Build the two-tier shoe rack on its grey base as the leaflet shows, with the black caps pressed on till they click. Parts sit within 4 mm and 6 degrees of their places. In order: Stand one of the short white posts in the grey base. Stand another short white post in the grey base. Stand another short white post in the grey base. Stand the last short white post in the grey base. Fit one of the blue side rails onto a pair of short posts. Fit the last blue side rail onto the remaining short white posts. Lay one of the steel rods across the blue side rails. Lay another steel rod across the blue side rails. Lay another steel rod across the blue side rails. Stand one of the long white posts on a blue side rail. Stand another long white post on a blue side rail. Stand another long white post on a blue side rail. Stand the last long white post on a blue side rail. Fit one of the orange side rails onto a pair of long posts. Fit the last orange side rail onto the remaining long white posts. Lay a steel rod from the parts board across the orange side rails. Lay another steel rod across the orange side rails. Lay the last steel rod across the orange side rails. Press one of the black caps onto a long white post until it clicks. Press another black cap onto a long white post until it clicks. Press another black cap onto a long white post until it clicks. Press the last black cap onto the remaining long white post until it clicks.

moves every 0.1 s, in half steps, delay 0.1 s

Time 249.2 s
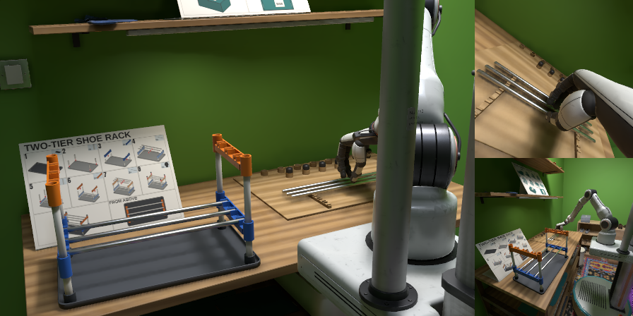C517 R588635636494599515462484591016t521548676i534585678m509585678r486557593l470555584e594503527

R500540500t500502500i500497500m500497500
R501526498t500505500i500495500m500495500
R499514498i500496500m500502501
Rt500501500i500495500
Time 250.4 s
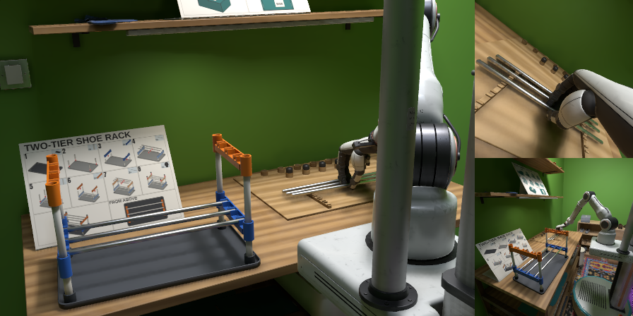C517 R588640636494599515461484591006t521552676i533580678m508580676r486557587l470557579e594507530

R499460496r500501496l500501497
R499476496
Rr499501496l500501497
hold
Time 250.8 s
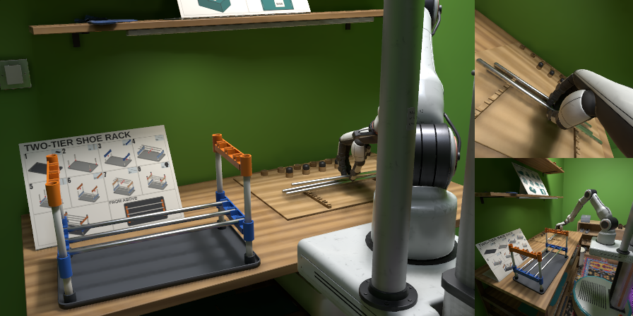C517 R588633636494599515461484591006t521552676i533580678m508580676r486558583l470558575e594503527

hold
R501470498t503523492r500502498l500501499
R501438498
R499410498
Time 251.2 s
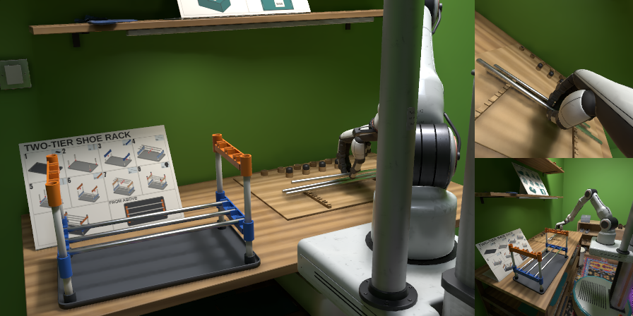C517 R588629636494599515461484591006t521552676i533580678m508580676r486559580l469560573e593502526

R495398494
R488392490
R476394482
R458404473
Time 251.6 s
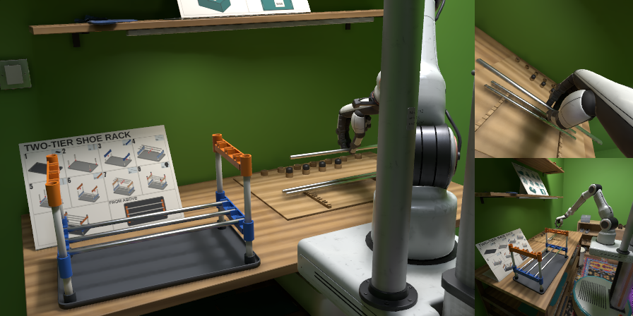C517 R587610635494599516461483591006t521553676i533580678m508580676r486560580l469560573e591493515

R440416463
R426434454
R418446448
R412454446498500499500
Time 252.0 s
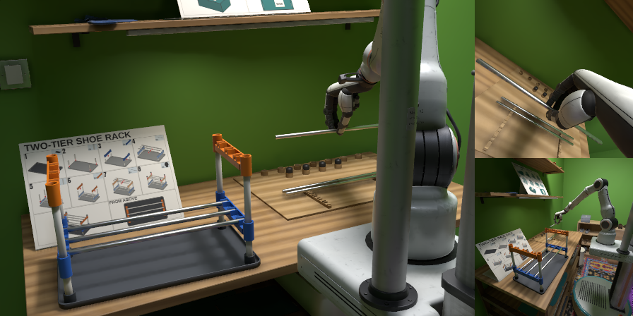C517 R575591628494599516462483591006t521553676i533580678m508580676r486560580l469560573e584484500

R412456446
R412458446
R411460443500500500500
R413462444
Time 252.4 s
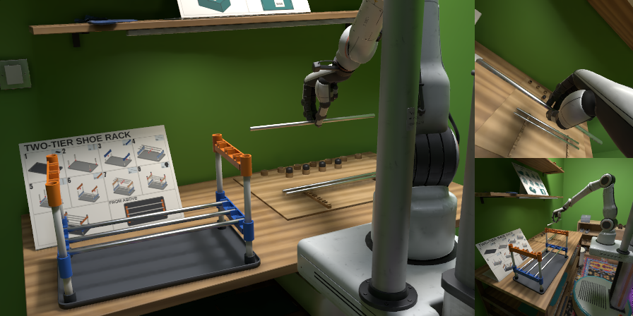C517 R556581617495599516462483591006t521553676i533580678m508580676r486560580l469560573e579479485

R411464443
R412466446498500501500
R412468446
R411468443498502501500
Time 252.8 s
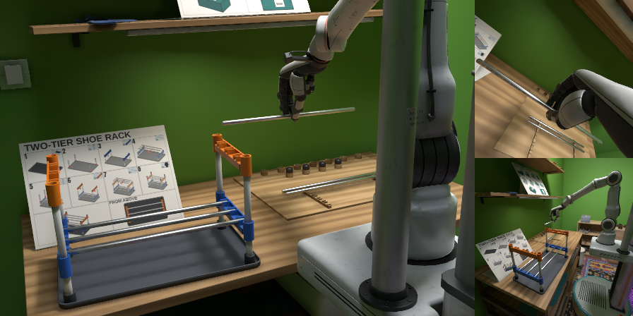C517 R535572604495598517462483591006t521553676i533580678m508580676r486560580l469560573e578477472

R411470443
R410474445500500500500
R408478445500500500500
R408482445
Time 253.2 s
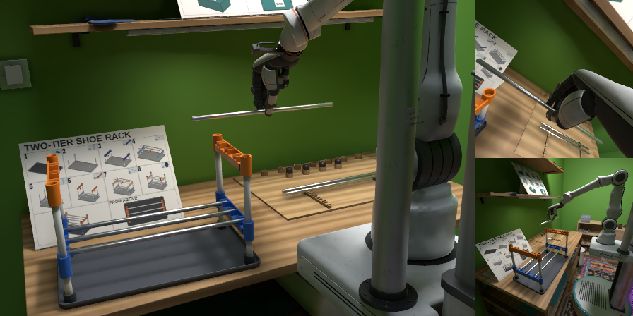C517 R515565591496598517462482591006t521553676i533580678m508580676r486560580l469560573e580477465

R406484444
R406488444
R406492444500502500500
R409500443
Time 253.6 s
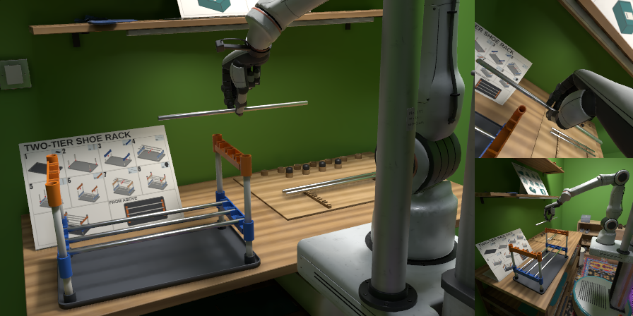C517 R494562579496598517463482591006t521553676i533580678m508580676r486560580l469560573e580477464

R407504442
R407512442
R408514445t502522492m500490496r499501500
R408518445498500501500
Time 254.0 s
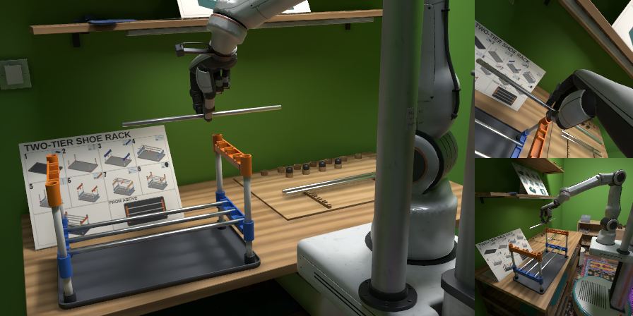C517 R474563566497598518464482591006t521553676i533580678m508580676r486560580l469560573e575477468

R408518445
R408518445500500500500
R411518443
R413520444
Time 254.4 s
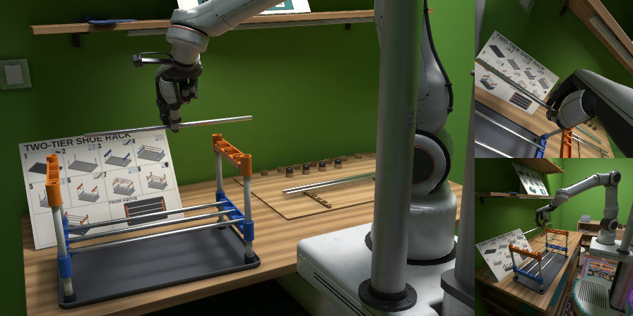C517 R454566554498598518464482592006t521552676i533580678m509580677r485560580l469560573e564478473

R419524450
R440534463499500502500
R467540479
R490528493
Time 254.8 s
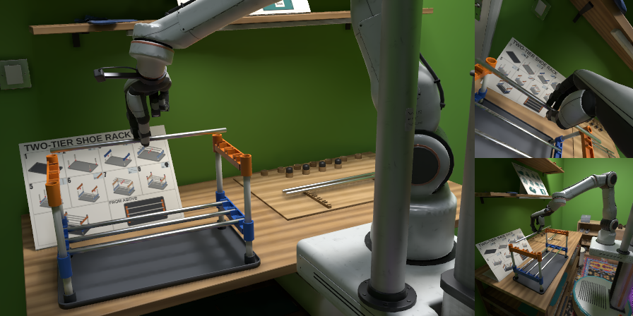C517 R439571545498598518464482592006t521552676i533580678m509580677r485560580l469560573e551482475

hold
hold
R504500499
hold
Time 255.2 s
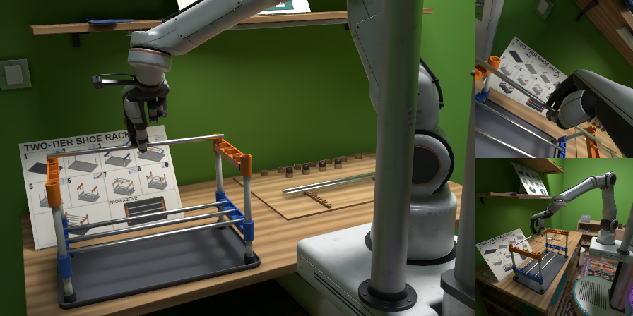C517 R437575544497598518464482592006t521552676i533580678m509580677r485560580l469560573e549483475

hold
R504500499
R506500500
hold
R504500501
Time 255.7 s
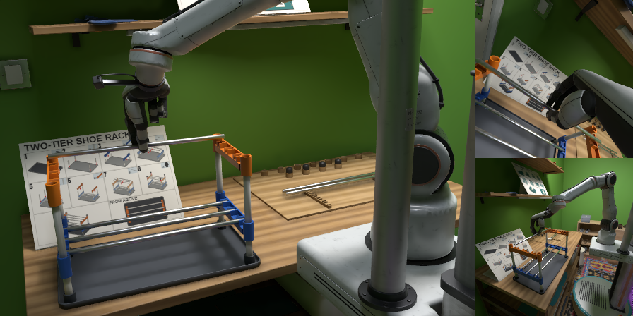C517 R438575544497598518464482592006t521552676i533580678m509580677r485560580l469560573e549482475

hold
hold
R502504499501502498500
R501510498
R501522498i498490496m499489495
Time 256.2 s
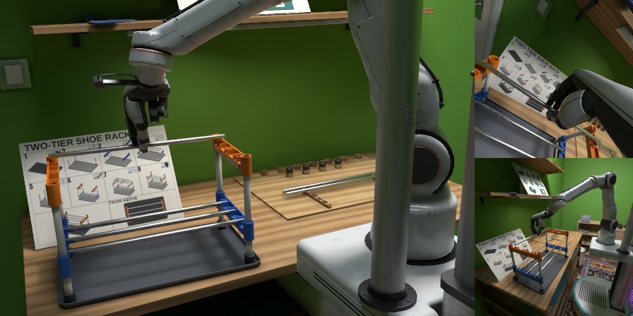C517 R438575544498598518465482592006t521552676i533580678m509580677r485560580l469560573e549483475

R502528499
R504526499
R502516499500500500500
R502508501
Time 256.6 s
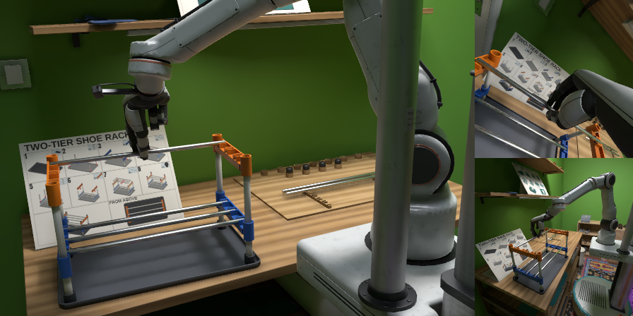C517 R438580544498598518465483592006t521552676i533580677m509580677r485560580l469560573e547483475

hold
hold
hold
hold
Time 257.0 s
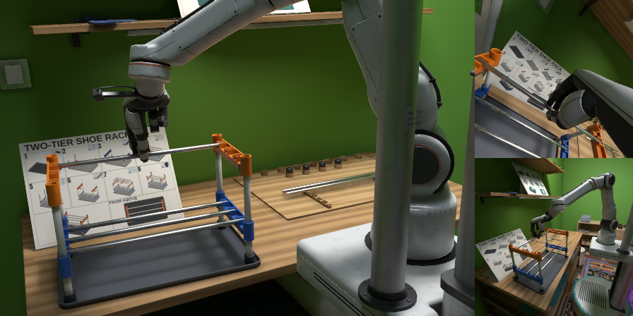C517 R438581544498598518465483592006t521552676i533580677m509580677r485560580l469560573e547484476

Rt501511497i499495499m500494498
Rt500499500i500499500m500499500
Ri500501500m500501500
Rt500499500i500502500m500502500
Rt500499500i500503500m500503500
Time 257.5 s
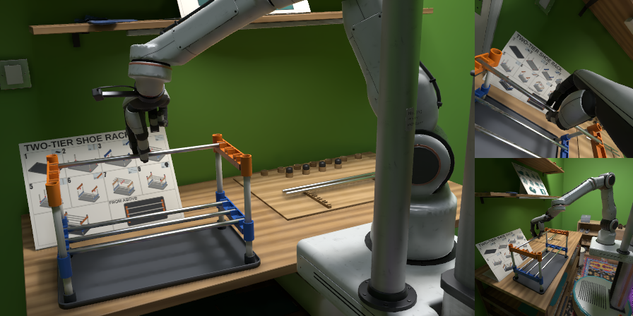C517 R438581544498598518465483592009t520550676i533580678m509580677r485560580l469560573e547484476

Rt500498500i500503500m500503500
hold
Rr500499502l501498503
Rt501499500i500501500m500501500r500499505l500498504
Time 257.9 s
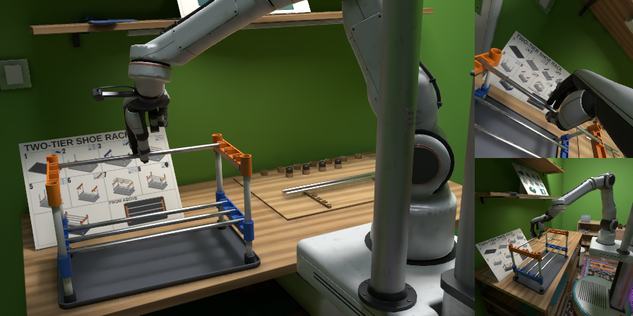C517 R438581544498598518465483592014t520548676i533584678m509584677r485560580l469560573e547484476

Rt501499500i500501500m500502501r501496507l501497508
R506484500r500498509l500499505
R510456503i501501500l500501504
R525432514i501500500m500499500r500501505l501498504
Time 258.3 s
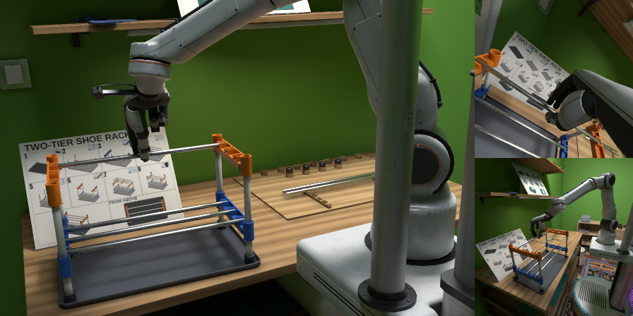C517 R438579544498598518465483592017t521547676i533585678m509586678r486557589l469557580e547483475

R548424529t500501500m500499500r500500503l501498504
R571438543r500500503l501498503
R588464554500498500500
R594486560
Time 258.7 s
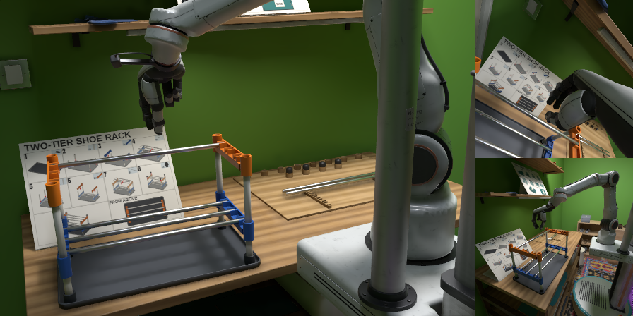C517 R449564551498598518465482592016t521548676i534585678m509585678r486557594l469555584e558480474

R598494562
R596496561500500500500
R598500562
R598502562500500500500
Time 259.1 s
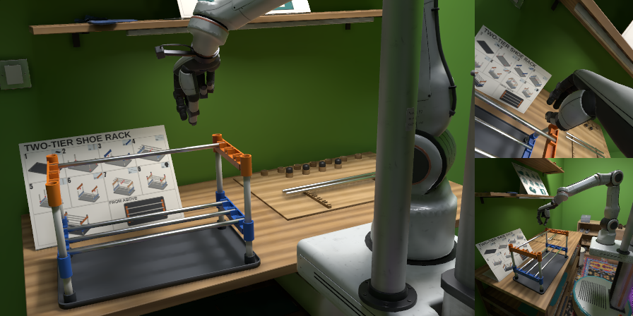C517 R469563565497598517464483592016t521548676i534585678m509585678r486557594l469555585e570477471

R598504562
R596506561500500500500
R596510561
R596512561502500501500
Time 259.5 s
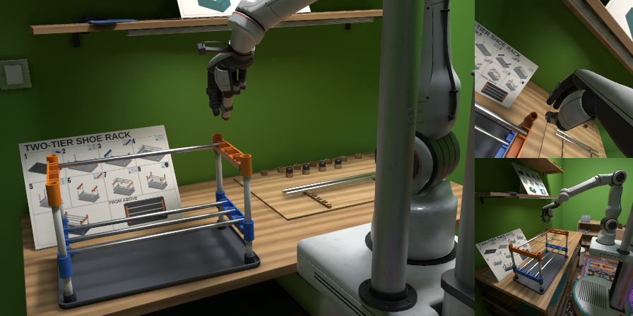C517 R490564579497599516463484592015t521548676i534585678m509585678r486557594l469555585e577477468

R596516561502500501500
R596520561
R594522560500500500500
R595526559
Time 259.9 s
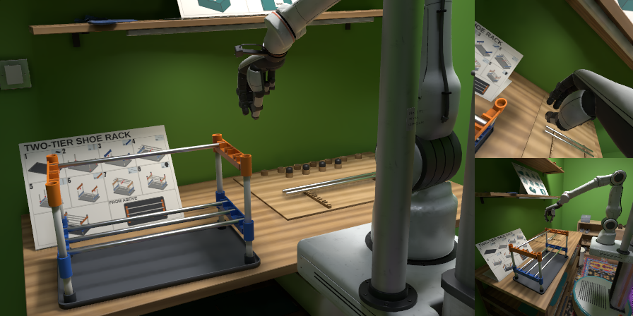C517 R510567593496599516463483591015t521548676i534585678m509585678r486557594l469555585e578477468

R595528559
R593532558502500501500
R593538560502498501500
R589544557
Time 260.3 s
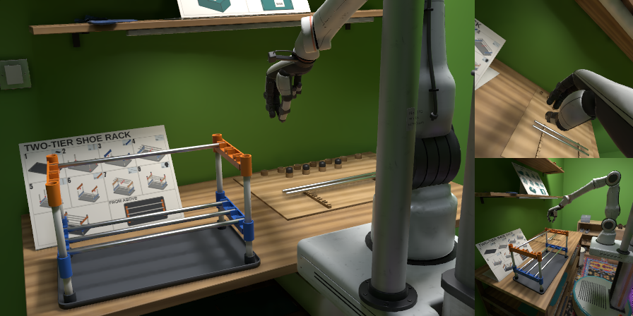C517 R530573606495599516463483591015t521548676i534585678m509585678r486557594l469555585e577477474

R587548556
R587550556
R586554554502500501500
R584556553
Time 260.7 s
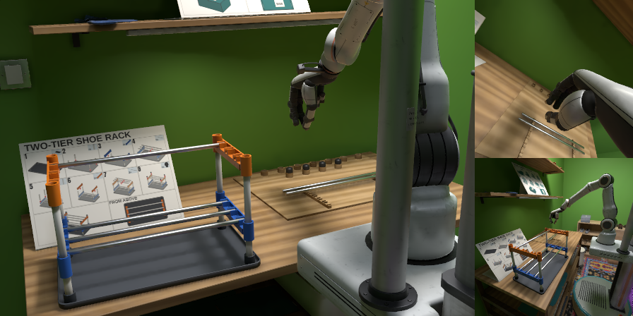C517 R549583619495599515463484591015t521548676i534585678m509585678r486557594l469555585e577479487

R584556553
R582556552502498501500
R582556552
R579560549
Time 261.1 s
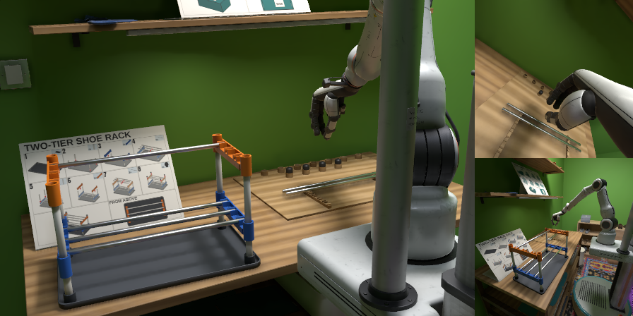C517 R567596631494599515462484591015t521548676i534585678m509585678r486557594l469555585e582485502

R570564545
R558572537
R542580527
R526584518
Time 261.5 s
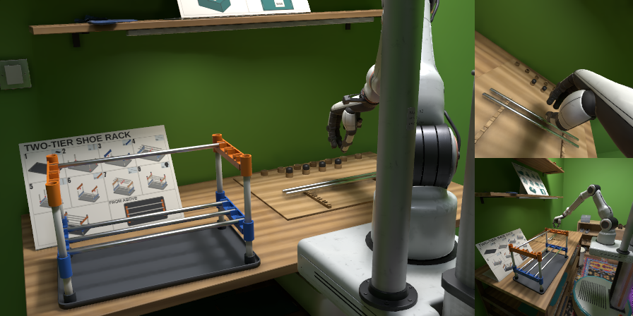C517 R580608640493599515462484591015t521548676i534585678m509585678r486557594l469555585e588494517

R514586509
R503580503
R498568499
R496546499
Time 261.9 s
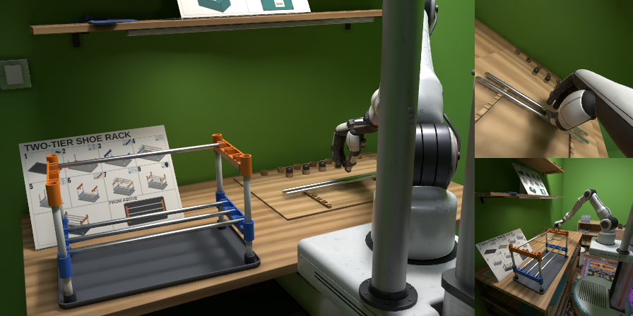C517 R585628643493599515462484591015t521548676i534585678m509585678r486557594l469555585e592503527

R497520497
R497504497
hold
hold
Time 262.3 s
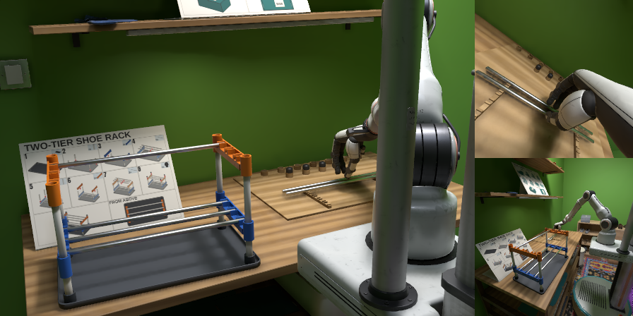C517 R585632643494599515462483591015t521548676i534585678m509585678r486557594l469555585e592505530

hold
hold
R497500497
R495500496
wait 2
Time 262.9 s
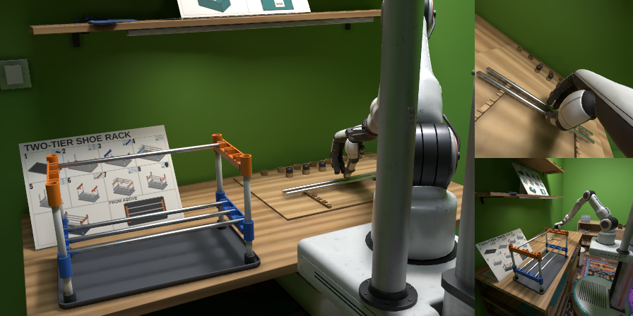C517 R584632642494599515462483591015t521548676i534585678m509585678r486557594l469555585e592505529

hold
R501522498
R500542500
R500550500
R498540499t500502500i500498500m500497500
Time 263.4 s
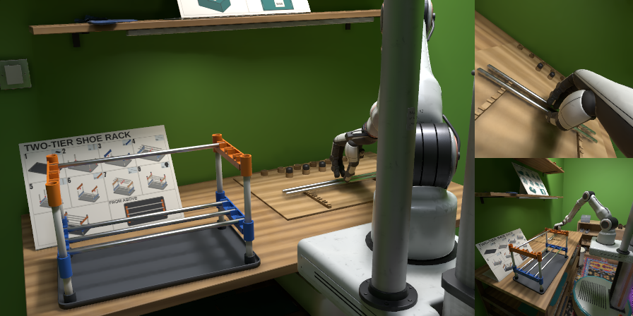C517 R584637642494599515462484591015t521548676i534585678m509585678r486557594l469555585e592508531

R499524498t500504500i500495500m500495500
R499514496t500504500m500502501
Rt500499500i500496500
Ri500495500
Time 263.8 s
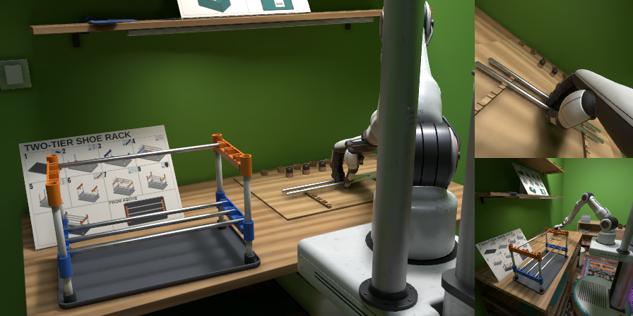C517 R584641643494599516462483591010t521550677i534582678m509580677r486557594l469555585e593510534

R499512498t501508498i499496499m500497500r500500498l501501499
Rt502518495i498492497m500493498r500500496l501501496
Rt503526491i497489495m499490496r500500496
R499508496r500500496l501501496
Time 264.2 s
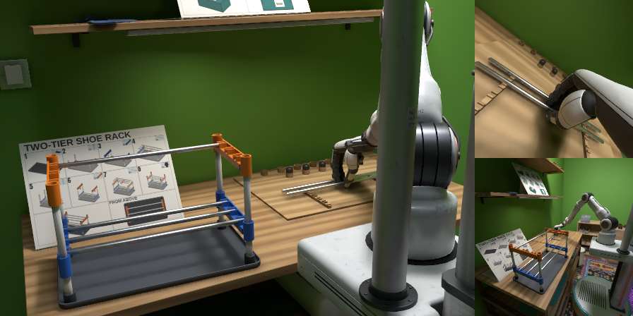C517 R584641643494598516462483591008t521551676i534580678m509580676r486557593l470556584e593510534

R499490498m499490496r500500496l501501496
R499470498i497489496r500500496
R499456496r500501496l500501497
R499458496r500501496l500501497
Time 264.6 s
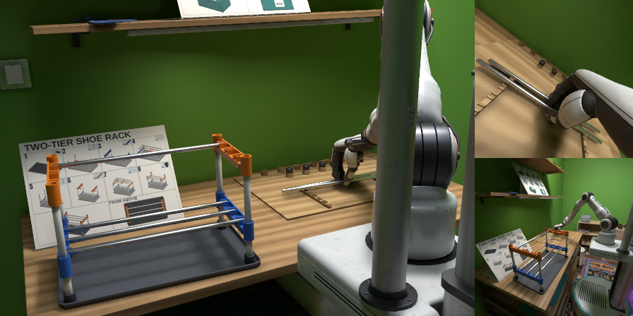C517 R584640643494599516462483591006t521552676i534580678m509580677r486557588l470557578e592509532

R501476498
Rr500501496l500501497
hold
hold
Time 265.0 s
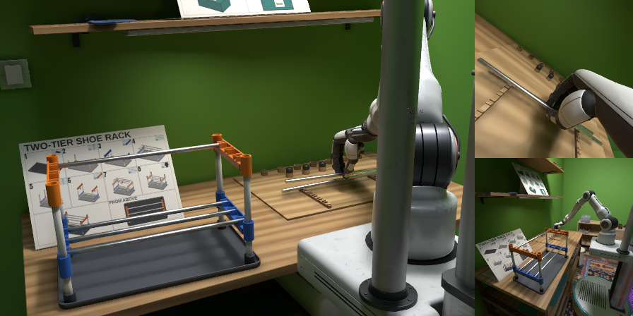C517 R584633643494599515462483591006t521552676i533580678m509580677r486558583l470558575e592506530

R499470498t502523492r499502498l500501499
R499436496
R499406496500498500500
R498398493
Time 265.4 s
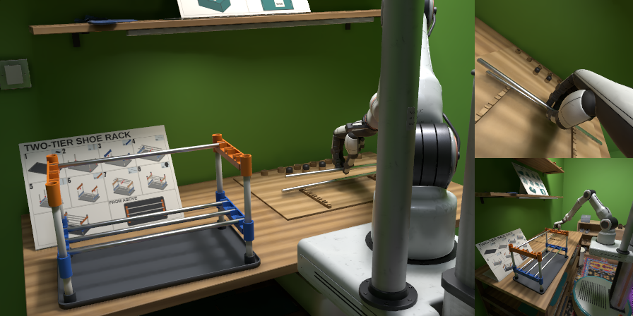C517 R584626643494599516462483591006t521552676i533580678m509580677r486560580l469560573e591502527

R489390488
R475394478498500499500
R457406464
R441420453
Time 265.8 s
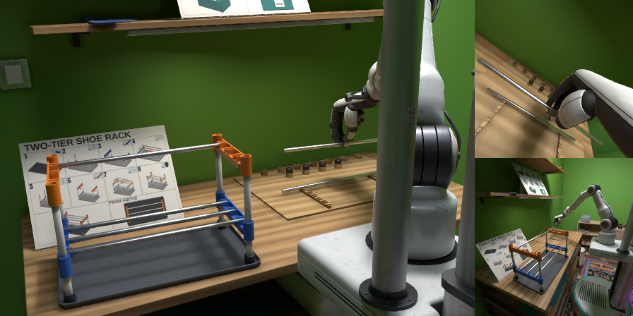C517 R582603641494599516461483591006t521552676i533580678m509580677r486560580l469560573e588492515

R428436442
R421446436
R418456433
R418458433498500499500
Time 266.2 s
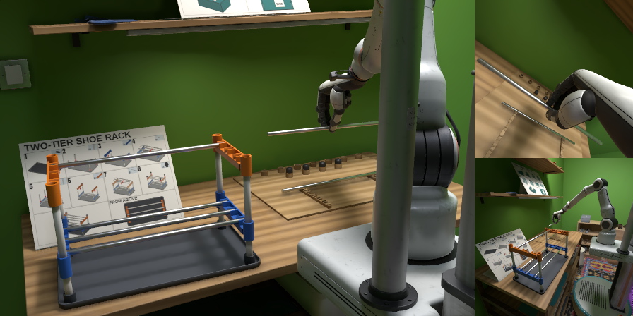C517 R567588629494599516462483591006t521552676i533580678m509580677r486560580l469560573e582483499

R417460430
R415460430
R415464430
R417466430
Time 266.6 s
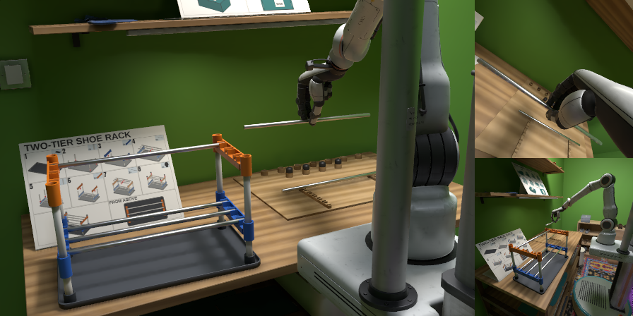C517 R550578615495599516462483591006t521552676i533580678m509580677r486560580l469560573e578478483

R417466430498500501500
R416468432
R417470430498500499500
R417472430
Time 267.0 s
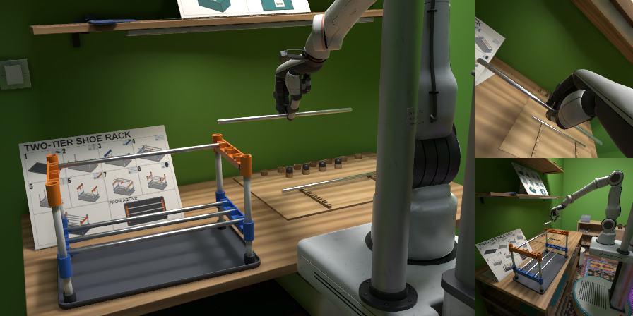C517 R534572602495598517462483591006t521552676i533580678m509580677r486560580l469560573e578477469

R413474429
R412478431499502502500
R414484432
R413486429
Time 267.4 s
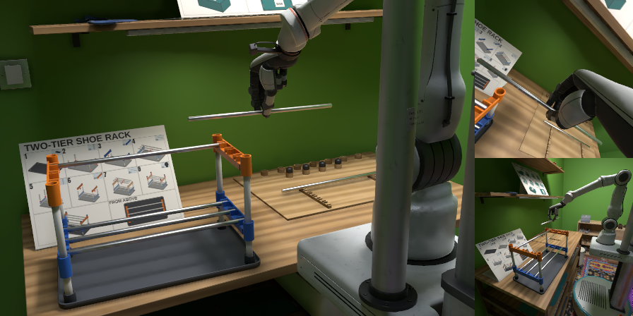C517 R513565585495598517463482591006t521552676i533580678m509580677r486560580l469560573e582477460

R411490429
R411494429498500499500
R413502429
R411506429
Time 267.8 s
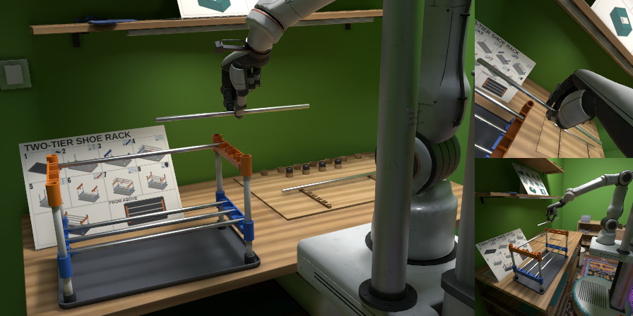C517 R494562570496598518463482591006t521552676i533580678m509580677r486560580l469560573e585477460

R410510431
R412516431
R415520430
R415520430498500501500
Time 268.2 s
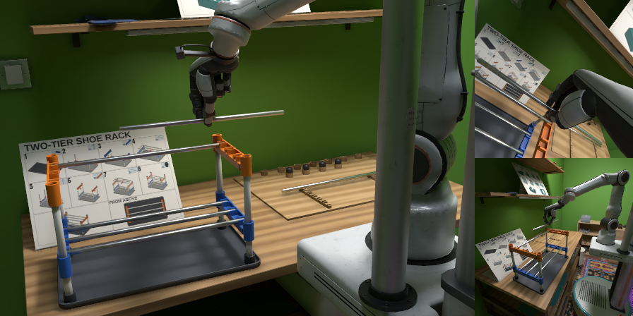C517 R475563554496598518463482591006t521552676i533580678m509580677r486560580l469560573e580477465

R414518432
R414520432
R416522432500500500500
R423526437t501522492m499489495r500501499
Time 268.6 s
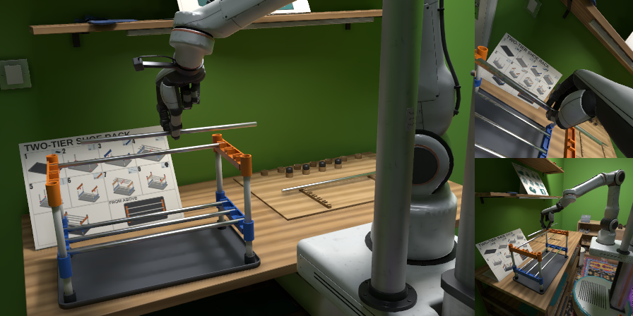C517 R456567539496598517464482591006t521552676i533580678m509580677r486560580l469560573e569477469

R445534454
R470540474
R490528491
hold
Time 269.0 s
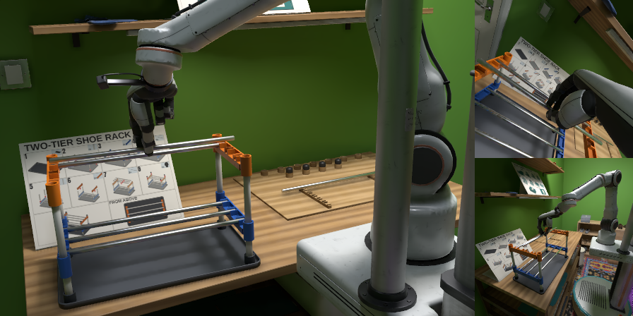C517 R443574529497598518464482592006t521552676i533580678m508579677r486561579l469560572e557480470

R504500501
hold
hold
hold
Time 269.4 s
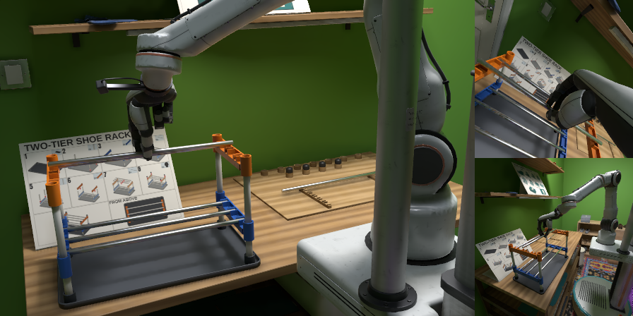C517 R443575528496598517464482591006t521552676i533580678m508579677r486561579l469560572e557480470

hold
R506502502
hold
R504500501
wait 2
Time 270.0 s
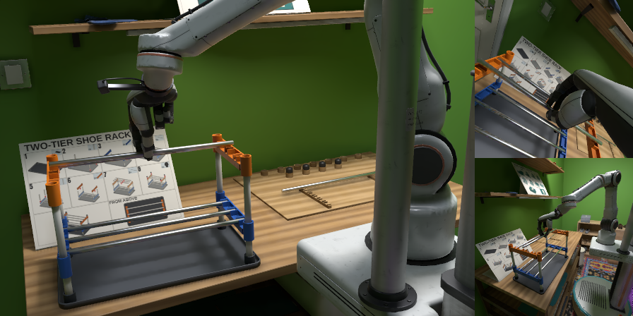C517 R443575529496598517464482591006t521552676i533580678m508579677r486561579l469560572e557480470

R500504500
R501508498501500498500
R501518498
R500526500
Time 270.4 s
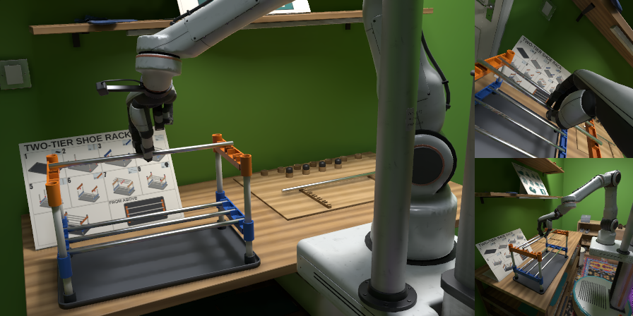C517 R443576528497598518464483591006t521552676i533580678m508579677r486561579l469560572e556480470

R502526501
R504518499
R502508499
hold
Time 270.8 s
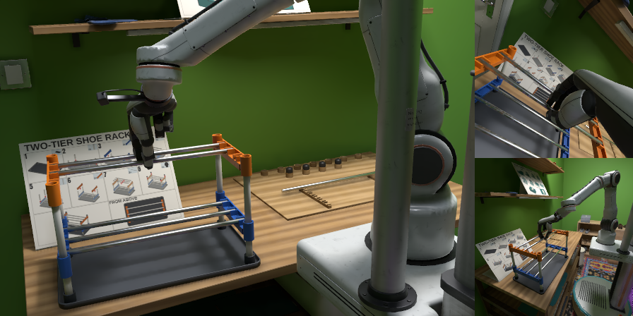C517 R443581528497598518464483591006t521552676i533580678m508579677r486561579l469560572e554480470

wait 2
Rt500511497i499494498m500494498
Rt500499500i500499500m500499500
Ri500501500m500501500
Rt500499500i500502500m500502500
